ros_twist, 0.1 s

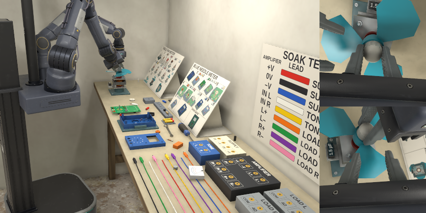R 501 55 176, 61 47 -64, 79 -40 47, 40. L 531 111 159, 0 -1 -100, 23 97 -1, 29. Base. Camera -445 -1731 646, 55 77 -34, 82 -57 3

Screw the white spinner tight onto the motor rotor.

right_twist: {linear: {x: 0.000, y: 0.000, z: 0.000}, angular: {x: 0.00, y: 0.00, z: 0.00}}
right_gripper: {position: 0.040}
left_twist: {linear: {x: 0.000, y: 0.000, z: 0.000}, angular: {x: 0.00, y: 0.00, z: 0.00}}
left_gripper: {position: 0.000}
cmd_vel: {linear: {x: 0.000, y: 0.000}, angular: {z: 0.00}}
